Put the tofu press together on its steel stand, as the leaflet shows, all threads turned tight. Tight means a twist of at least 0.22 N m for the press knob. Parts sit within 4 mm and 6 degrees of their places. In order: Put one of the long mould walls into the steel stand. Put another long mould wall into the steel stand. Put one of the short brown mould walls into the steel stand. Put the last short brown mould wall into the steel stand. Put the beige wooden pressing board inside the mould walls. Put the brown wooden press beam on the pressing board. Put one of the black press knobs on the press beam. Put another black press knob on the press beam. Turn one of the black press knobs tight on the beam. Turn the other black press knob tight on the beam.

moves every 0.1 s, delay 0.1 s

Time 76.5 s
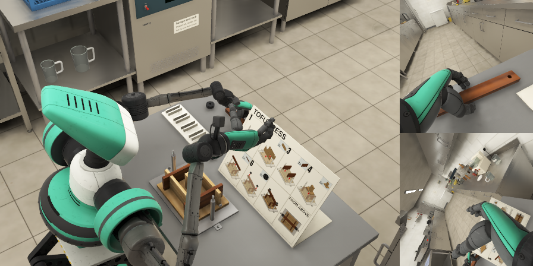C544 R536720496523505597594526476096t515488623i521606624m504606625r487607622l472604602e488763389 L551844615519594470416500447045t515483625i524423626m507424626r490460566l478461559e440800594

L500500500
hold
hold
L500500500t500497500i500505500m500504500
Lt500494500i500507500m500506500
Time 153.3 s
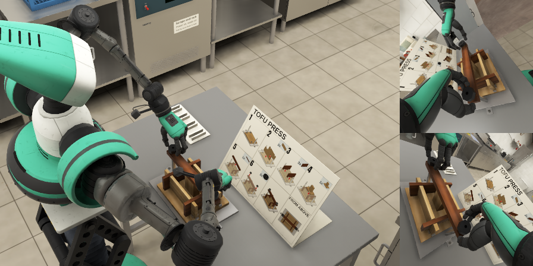C544 R512811498499600499531501595045t515517624i524577626m506577626r490541566l478540559e500730397 L478811551500600501424500564045t515483624i524424626m506424626r490460566l478460559e401715603

R500500499500475500500e502496501 L499500498500476500500e480528507
R500499500500472500500e506495507 L500500501500472500500e473541507
R500500501500471500500 L501500503500469500500
R501499501500467500500 L501499502501466499500
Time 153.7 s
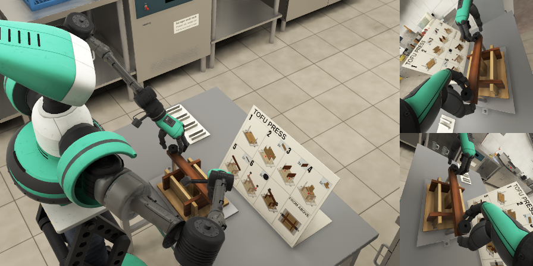C544 R512811498500600499494501600045t515517624i524577626m506577626r490540566l479539560e501728398 L477811551499600500405499532045t515483624i524424626m506424626r490460566l479461560e395723605

R500501499500461500500 L501499500501461499500
R500500500501457501500 L502499499501457499500e514522494
R500499500501452501500 L501500499500452500500
R500499501500447500500e518506541 L501500500500447500500
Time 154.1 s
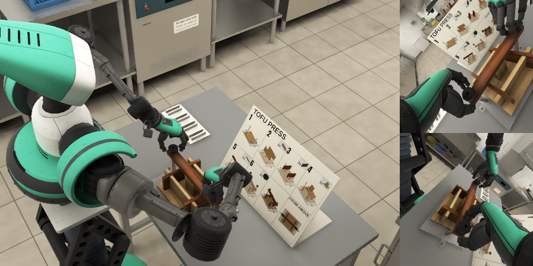C544 R512811498499600500441500581045t515517624i524577626m506577626r490540566l479539560e505730406 L477811551500600500403501474045t515483624i524424626m506424626r490460566l479461560e395735603

R500500501500445500500 L500500499501445500500e542524479
R501500501500444500500 L500500499501445501500e545520475
R501499500500444500500 L501500499501445501500
R500500500499447499500 L500501498501447501500e535520471
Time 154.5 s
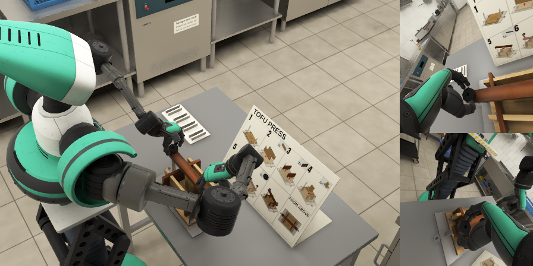C544 R512811498499600501401499513045t515517624i524577626m506577626r490540566l479539560e512732424 L478810551501600500452500412045t515483624i524424626m506424626r490460566l479461560e410744595

R500500500499457499500 L499500498500457501500e529505478
R500500500499469499500 L499499499500470501500e523494486
R500500500499483499500 L500499499500484501500
hold
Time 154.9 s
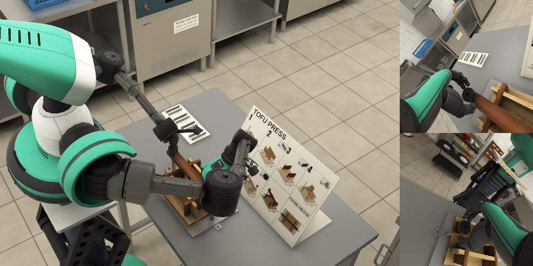C544 R512811498499600500409499458045t515517624i524577626m506577626r490540566l479539560e514732438 L478811551501600500506500400045t515483624i524424626m506424626r490460566l479461560e422748586

hold
L500500500
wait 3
L500500501
hold
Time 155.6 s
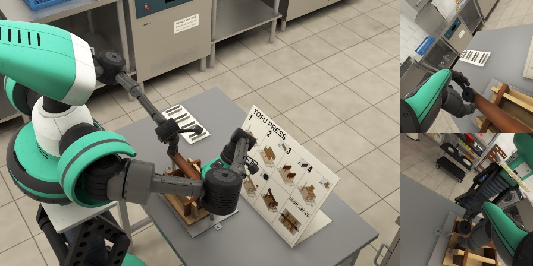C544 R512811498499600500410499456045t515517624i524577626m506577626r490540566l479539560e514732439 L478811551500600500507500400045t515483624i524424626m506424626r490460566l479461560e423748586

L500500500
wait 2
R500500500500501500500t500505500i500494500m501494500 L500500500500501500500t500495500i500506500m500506500e503495500
R500501500500502500500 L500500500500502500500e504492501
R500500500500502500500t500505500i500494500m500494500 L500500500500502500500t500495500i500506500m500506500e503491502
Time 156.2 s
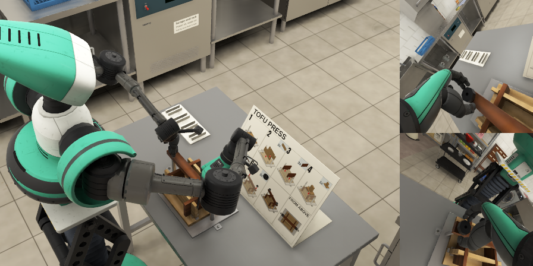C544 R512811498499600500410499456043t515518624i524576626m506576626r490540566l479539560e514733439 L478811551500600500507500400042t515482624i524425626m506425626r490460566l479461560e423747586

R499500500500503500500t500504500i500494500m500499500 L499500500500502500500t500496500i500506500m500506500e503492501
R500499500500504500500t500504500i500493500 L499500500500504500500t500496500i500506500m500506500
R500500500500507500500t500504500i500499499 L500500500500508500500t500500499i500502499m500502499
R500500500501514500500t501504499i499496499m500496499 L500500499500514500500t500492498i499505498m500504498r500500499l500500499
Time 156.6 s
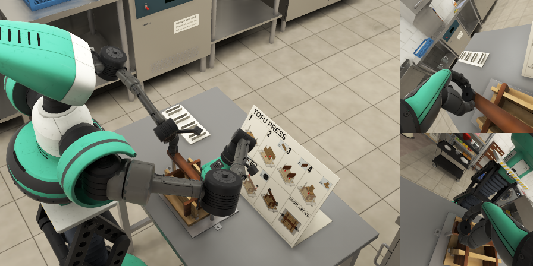C544 R512811498499600499408499460033t515523625i524570626m506572626r490540566l479539560e514733438 L478811551501600500504500400032t515478625i524431626m506431626r490460566l479461560e424744587

R500500500501522500500t502511497i499492497m499492497r500500497l500500498 L499500499500522500500t500484496i499507498m500506497r500500497l500500497
R500500499500536500500t503518495i498488497m499489497e497498473 L499499500500536500500t500480495i499510497m500509496l501500497e485481517
R500500499500548500500t502513497i499491498m500494498r500500497l501500497 L499499500500548500500r500500497
R500499499500553500500t503514497i498490498m500494498r500500497l501501497 L499499500500553500500i499510498m500509497r500500497l501499497
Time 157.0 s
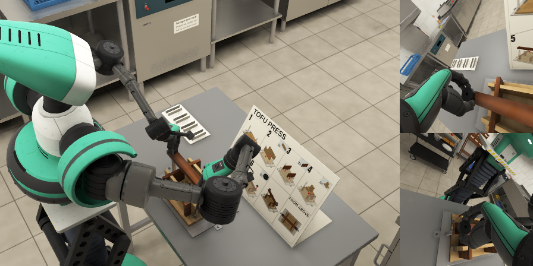C544 R512811498499600500401499484030t514525624i524569625m506570625r490540565l479539559e513733431 L478811551501600500478500403030t516476624i524432625m506432625r490460564l479461558e420740591

R500499499500555500500t503516496i498489498m500493498r500500497e487493452 L499499500500554500500
R500500499500555500500t503518495i498488497m500492497r500500497l500500498 L499499500500555500500r500500497l500500498
R500500499501554500500r500500497l500500498 L499499501499554500500r500500497l500500498
R500499499501549500500l500500498 L499499501499549500500e471478511
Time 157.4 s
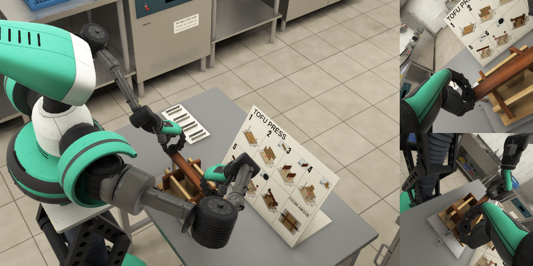C544 R512811498499600499425500566029t514525624i524569626m506570625r490540561l479540555e509731413 L478811551500600501411500455029t517476624i524432626m506432625r490460560l479460554e406730601

R500499499500544500500r500501497l500501498 L499499501499544500500
R500499499500537500500 L499500501499537500500i498511497m500510496r500499498l500499499e496474502
R499499500501525499500 L499499501499525499500
R499499500501515499500t504518495r499501499l500501498 L499499501500515500500
